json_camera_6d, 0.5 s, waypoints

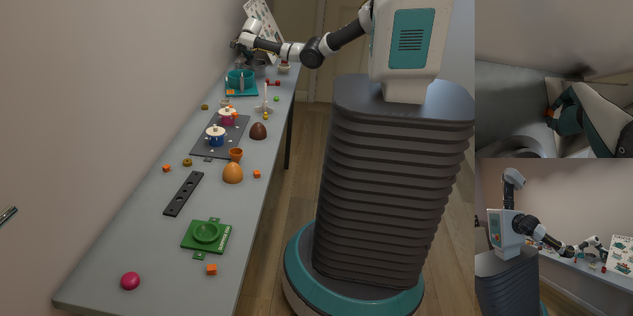R 67 -463 1782, 34 67 66, -47 -48 73, 3, tips 15 34 124, 16 60 125, 7 44 70, -10 40 61, -21 40 55. Base. Camera 1403, 0 -84 -55
{"arm": {"position": [0.067, -0.463, 1.782], "rotation": [-0.810, 0.567, -0.149, -0.474, -0.485, 0.735], "gripper": 0.003, "thumb": [0.015, 0.034, 0.124], "index": [0.016, 0.060, 0.125], "middle": [0.007, 0.044, 0.070], "ring": [-0.010, 0.040, 0.061], "little": [-0.021, 0.040, 0.055]}, "base": [0.000, 0.000, 0.000]}

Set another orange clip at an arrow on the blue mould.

{"arm": {"position": [0.063, -0.467, 1.771], "rotation": [-0.809, 0.568, -0.152, -0.475, -0.480, 0.737], "gripper": 0.000, "thumb": [0.016, 0.047, 0.120], "index": [0.017, 0.046, 0.121], "middle": [0.007, 0.044, 0.064], "ring": [-0.010, 0.041, 0.057], "little": [-0.021, 0.041, 0.051]}, "base": [0.000, 0.000, 0.000]}
